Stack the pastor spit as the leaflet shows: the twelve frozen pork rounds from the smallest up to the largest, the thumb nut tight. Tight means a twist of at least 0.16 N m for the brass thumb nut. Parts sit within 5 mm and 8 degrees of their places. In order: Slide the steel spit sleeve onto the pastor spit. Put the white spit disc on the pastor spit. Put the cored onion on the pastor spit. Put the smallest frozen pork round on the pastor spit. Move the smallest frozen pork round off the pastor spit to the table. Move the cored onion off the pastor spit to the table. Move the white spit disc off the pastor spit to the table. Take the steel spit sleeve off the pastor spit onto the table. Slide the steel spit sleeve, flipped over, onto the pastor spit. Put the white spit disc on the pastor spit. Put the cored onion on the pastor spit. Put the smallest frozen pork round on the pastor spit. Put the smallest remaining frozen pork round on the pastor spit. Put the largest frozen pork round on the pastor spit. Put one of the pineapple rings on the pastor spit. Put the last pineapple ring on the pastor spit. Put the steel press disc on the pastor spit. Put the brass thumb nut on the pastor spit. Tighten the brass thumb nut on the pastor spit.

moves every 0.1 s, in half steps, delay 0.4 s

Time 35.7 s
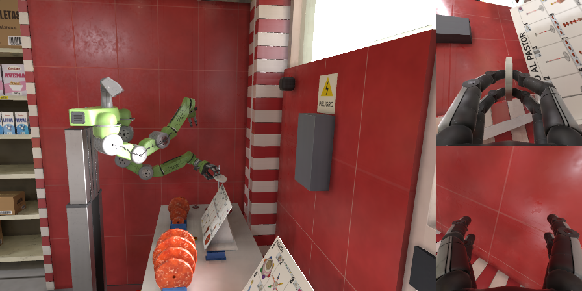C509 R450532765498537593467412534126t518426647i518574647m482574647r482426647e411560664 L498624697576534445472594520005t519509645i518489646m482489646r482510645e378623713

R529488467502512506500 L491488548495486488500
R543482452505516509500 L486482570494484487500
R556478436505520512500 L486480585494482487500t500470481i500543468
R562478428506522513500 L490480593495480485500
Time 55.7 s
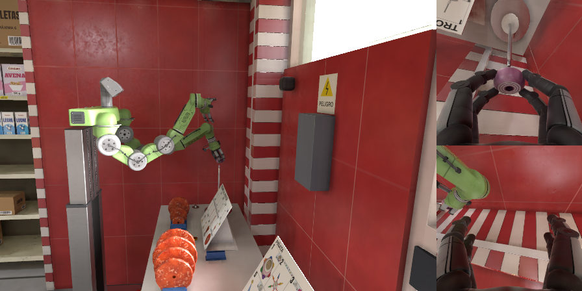C509 R488519717535526590509403524126t518426647i518574647m482574647r482426647e423563639 L504611759538591514464501593039t519528646i518472646m482473646r482526646e411582727

hold
L496500495i501508498r501490498
L495504494i501508498m501510498
L493510495
L493512495
L493514495
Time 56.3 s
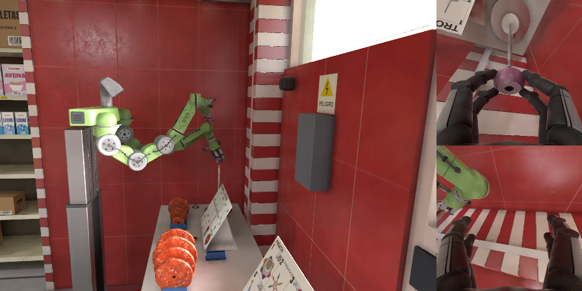C509 R488519717535526590509403524126t518426647i518574647m482574647r482426647e423563639 L503611759538591514464501593040t518528646i518472646m482473646r482526646e411582727

L496516495
L497516497
L497514497
L497512497
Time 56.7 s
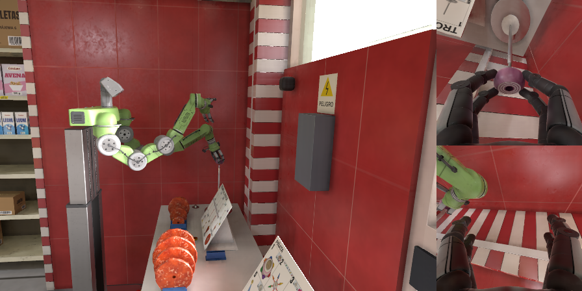C509 R488519717535526590509403524126t518426647i518574647m482574647r482426647e423563639 L503613759538591514464501593040t518528647i518472646m482473646r482526646e410584727

L497510497
hold
L496500498
hold
